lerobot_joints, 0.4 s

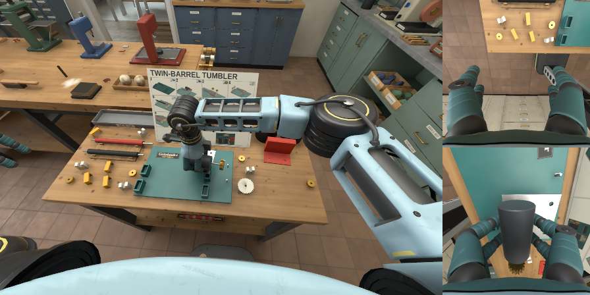R joints 88 -5 -98 80 -91 83 -88, 403 109 101, 1 -2 -100, 99 -12 1, 36, tips 19 -26 130, 19 27 131, -19 27 131, -19 -26 130. L joints 44 129 -42 110 -62 89 -97, 277 527 292, 0 0 -100, 0 -100 0, 112, tips 19 66 131, 19 -66 131, -19 -66 131, -19 66 131. Torso joints 771. Base. Camera 126 9 582, 58 4 -81, 8 -100 0
{"right_j1.pos": 88.3, "right_j2.pos": -4.9, "right_j3.pos": -98.5, "right_j4.pos": 79.5, "right_j5.pos": -91.1, "right_j6.pos": 82.6, "right_j7.pos": -88.5, "right_grip.pos": 32, "right_thumb_x.pos": 18.6, "right_thumb_y.pos": -25.7, "right_thumb_z.pos": 129.5, "right_index_x.pos": 18.6, "right_index_y.pos": 26.8, "right_index_z.pos": 130.6, "right_middle_x.pos": -18.6, "right_middle_y.pos": 26.9, "right_middle_z.pos": 130.7, "right_ring_x.pos": -18.6, "right_ring_y.pos": -25.9, "right_ring_z.pos": 130.2, "left_j1.pos": 44.0, "left_j2.pos": 129.0, "left_j3.pos": -42.0, "left_j4.pos": 110.2, "left_j5.pos": -61.8, "left_j6.pos": 88.6, "left_j7.pos": -97.2, "left_grip.pos": 100, "left_thumb_x.pos": 18.6, "left_thumb_y.pos": 66.1, "left_thumb_z.pos": 131.0, "left_index_x.pos": 18.6, "left_index_y.pos": -66.2, "left_index_z.pos": 131.0, "left_middle_x.pos": -18.6, "left_middle_y.pos": -66.2, "left_middle_z.pos": 131.0, "left_ring_x.pos": -18.6, "left_ring_y.pos": 66.2, "left_ring_z.pos": 131.0, "t1.pos": 771.4, "forward.pos": 0.0, "left.pos": 0.0, "turn_left.pos": 0.0}

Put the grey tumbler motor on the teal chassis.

{"right_j1.pos": 86.7, "right_j2.pos": -7.3, "right_j3.pos": -99.5, "right_j4.pos": 76.0, "right_j5.pos": -92.0, "right_j6.pos": 81.0, "right_j7.pos": -96.3, "right_grip.pos": 19, "right_thumb_x.pos": 18.6, "right_thumb_y.pos": 3.3, "right_thumb_z.pos": 117.5, "right_index_x.pos": 18.6, "right_index_y.pos": -19.1, "right_index_z.pos": 103.7, "right_middle_x.pos": -18.6, "right_middle_y.pos": -19.0, "right_middle_z.pos": 103.7, "right_ring_x.pos": -18.6, "right_ring_y.pos": 17.4, "right_ring_z.pos": 105.5, "left_j1.pos": 44.1, "left_j2.pos": 129.0, "left_j3.pos": -42.1, "left_j4.pos": 110.3, "left_j5.pos": -61.7, "left_j6.pos": 88.6, "left_j7.pos": -97.2, "left_grip.pos": 100, "left_thumb_x.pos": 18.6, "left_thumb_y.pos": 66.1, "left_thumb_z.pos": 131.0, "left_index_x.pos": 18.6, "left_index_y.pos": -66.2, "left_index_z.pos": 131.0, "left_middle_x.pos": -18.6, "left_middle_y.pos": -66.2, "left_middle_z.pos": 131.0, "left_ring_x.pos": -18.6, "left_ring_y.pos": 66.2, "left_ring_z.pos": 131.0, "t1.pos": 771.6, "forward.pos": 0.0, "left.pos": -0.1, "turn_left.pos": 0.0}
